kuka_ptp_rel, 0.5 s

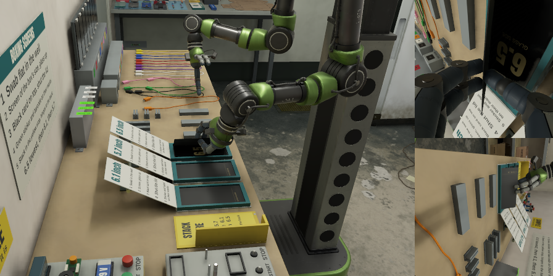R joints 24 -8 106 21 -109 -115, 368 -190 906, -9 89 -45, -5 45 89, 126, tips 0 -86 139, 12 84 140, -12 85 140. L joints 17 -17 110 14 -80 -97, 420 182 859, 33 -74 -59, 6 64 -77, 0, tips 0 8 145, 12 -7 146, -12 -7 147. Torso joints 692. Base. Camera 590 1213 1463, -15 -85 -50, -99 15 5

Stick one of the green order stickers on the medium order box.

R: PTP_REL {A1 -0.04, A2 0.06, A3 -0.08, A4 -0.01, A5 0.01, A6 0.04}
L: PTP_REL {A1 -0.01, A2 0.06, A3 -0.08, A4 -0.01, A5 -0.01, A6 0.02}
L: GRIP(11.9)
L: SET_thumb({thumb_x 0.0, thumb_y 6.4, thumb_z 0.2})
L: SET_index({index_x 0.0, index_y -6.1, index_z 0.1})
L: SET_middle({middle_x 0.0, middle_y -8.2, middle_z 0.1})
